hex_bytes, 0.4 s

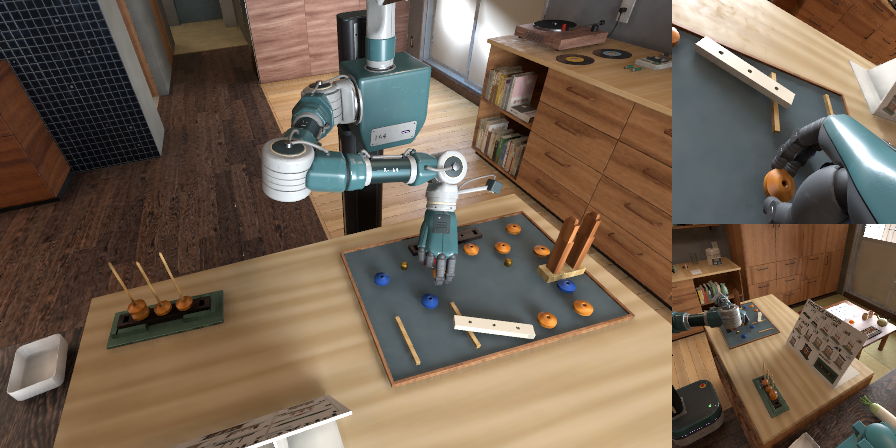R 195 612 561, 2 100 -1, -20 0 -98, 25, tips 15 27 124, 24 66 125, 6 68 125, -10 41 61, -21 40 55. Base. Camera 1444, -4 64 77, 100 6 0

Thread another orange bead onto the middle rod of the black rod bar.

4D59065D380780674FE287F27CE80F80A82380680281F8097F480D7E47FA8007E0800800800
